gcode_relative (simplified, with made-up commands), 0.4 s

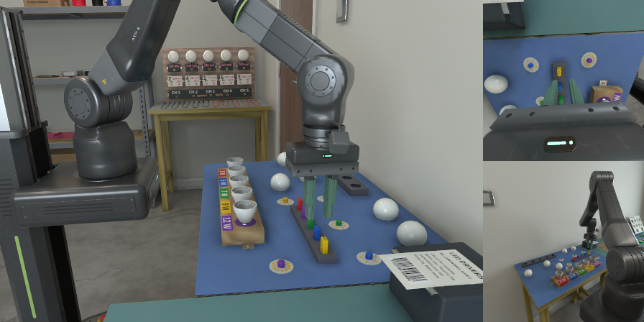R 503 -356 887, -1 0 -100, -100 -2 1, 22. Base. Camera 316 -899 1148, 10 95 -29, 99 -11 -2

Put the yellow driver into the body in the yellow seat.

G91 G1 X7.8 Y-6.7 Z-19.4 A0.0 B-0.2 C-2.7 S22.2
